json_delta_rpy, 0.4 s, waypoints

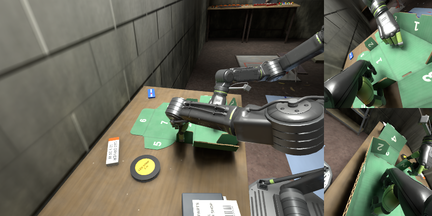R 458 -37 799, 1 -1 -100, 19 98 -1, 26, tips 16 18 107, 16 76 107, 6 44 74, -10 40 66, -21 39 59. L 589 106 838, 4 1 -100, -15 99 0, 26, tips 16 -18 107, 16 -75 108, 7 -44 74, -10 -40 66, -22 -39 60. Base. Camera 472 654 1356, 28 -78 -56, -95 -30 -6

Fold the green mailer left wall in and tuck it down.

{"right": {"position": {"x": -1.5, "y": -2.7, "z": -16.1}, "rotation": {"roll": -0.9, "pitch": 0.7, "yaw": 0.0}, "grip": 0.37, "thumb": {"thumb_x": -0.1, "thumb_y": -3.2, "thumb_z": -0.3}, "index": {"index_x": -3.0, "index_y": 11.6, "index_z": 4.9}, "middle": {"middle_x": 0.0, "middle_y": 0.0, "middle_z": 0.1}, "ring": {"ring_x": 0.0, "ring_y": 0.0, "ring_z": 0.1}, "little": {"little_x": 0.2, "little_y": 0.0, "little_z": -0.1}}, "left": {"position": {"x": 1.0, "y": 0.3, "z": -1.1}, "grip": 0.20, "thumb": {"thumb_x": 1.0, "thumb_y": -5.0, "thumb_z": 0.0}, "index": {"index_x": 1.0, "index_y": 5.0, "index_z": 0.0}, "middle": {"middle_x": 0.0, "middle_y": -0.6, "middle_z": -0.4}, "ring": {"ring_x": 0.0, "ring_y": 0.1, "ring_z": 0.0}, "little": {"little_x": 0.2, "little_y": 0.0, "little_z": 0.0}}, "base": {"forward": -0.1, "left": 0.0, "turn_left": 0.0}}
